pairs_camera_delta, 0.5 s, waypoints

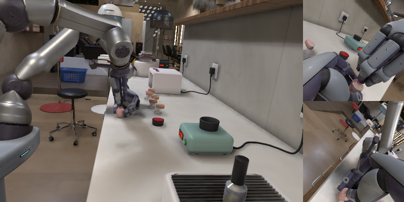R -127 -3 883, 5 94 34, -20 -32 93, 6, tips 17 39 136, 23 56 137, 5 66 138, -12 55 133. L -117 41 901, -31 63 -71, -95 -15 28, 24, tips 17 -30 137, 24 -69 138, 6 -71 137, -11 -28 71. Camera 303, 8 -96 -26

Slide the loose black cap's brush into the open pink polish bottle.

R: position x=+0 y=+5 z=+1 rotation rx=+0.0 ry=+0.0 rz=+0.1 grip=-6 thumb thumb_x=-1 thumb_y=+8 thumb_z=-2 index index_x=+0 index_y=-4 index_z=-1 middle middle_x=+0 middle_y=-8 middle_z=-3 ring ring_x=+0 ring_y=+0 ring_z=+0 | L: grip=-15 thumb thumb_x=+2 thumb_y=-17 thumb_z=-5 index index_x=-1 index_y=+12 index_z=-4 middle middle_x=+0 middle_y=+5 middle_z=-2 ring ring_x=+0 ring_y=+0 ring_z=+1
